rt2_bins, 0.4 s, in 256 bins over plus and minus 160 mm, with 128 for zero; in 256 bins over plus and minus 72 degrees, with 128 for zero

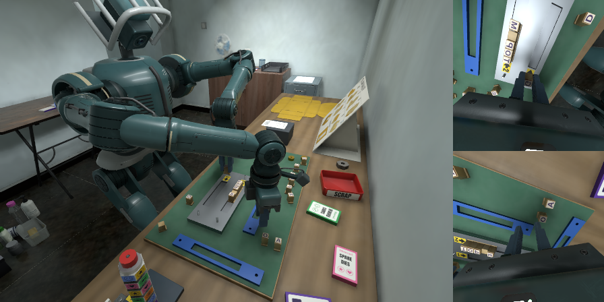R 591 -178 75, -1 1 -100, 54 -84 -1, 26. L 417 -35 90, 0 0 -100, -99 -13 0, 16. Base. Camera 697 -571 511, -40 77 -51, 89 45 -2

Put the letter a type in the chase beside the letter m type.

0 162 109 125 128 128 90 195 124 116 127 128 128 119 255 128 128 128
